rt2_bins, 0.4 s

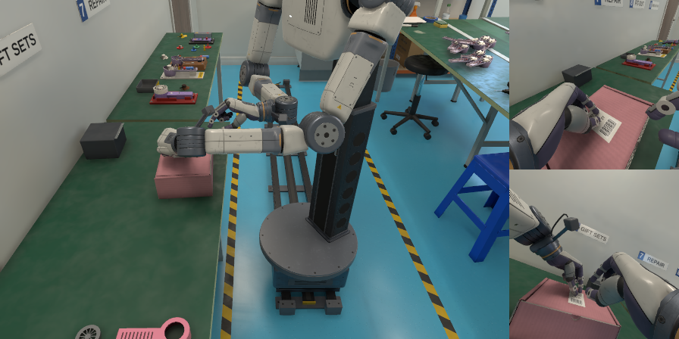R 426 0 159, 79 -17 -58, 49 -39 78, 4, tips 15 33 124, 15 61 125, 7 43 74, -9 40 66, -21 39 59. L 522 -39 96, -37 -45 -81, -53 82 -22, 0, tips 11 -38 124, 16 -56 126, 6 -43 74, -10 -40 66, -21 -39 60. Camera 780 825 671, -41 -69 -60, -86 51 0

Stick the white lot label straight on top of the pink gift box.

0 128 128 128 128 128 128 243 128 128 128 128 128 128 128 128 128 128 128 128 128 128 128 123 130 136 128 128 128 247 130 129 128 128 128 128 128 128 128 128 128 128 128 128 128
